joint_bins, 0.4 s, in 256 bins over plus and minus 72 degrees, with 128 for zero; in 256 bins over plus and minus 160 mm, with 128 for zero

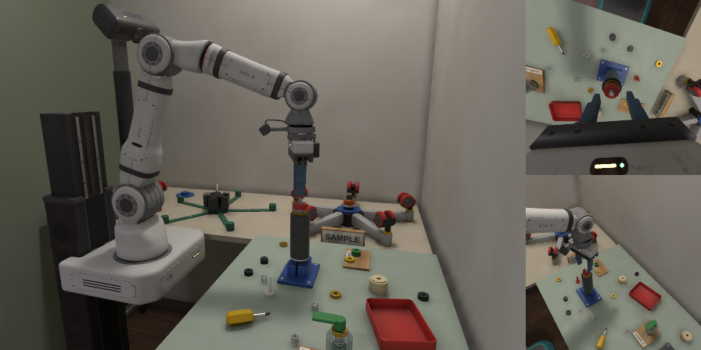R joints -4 10 102 0 69 164, 519 31 239, -1 -1 -100, -35 94 0, 47. Torso joints 409. Camera 704 -822 465, -30 93 -22, 95 31 -1

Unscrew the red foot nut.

128 131 133 128 119 132 109 128
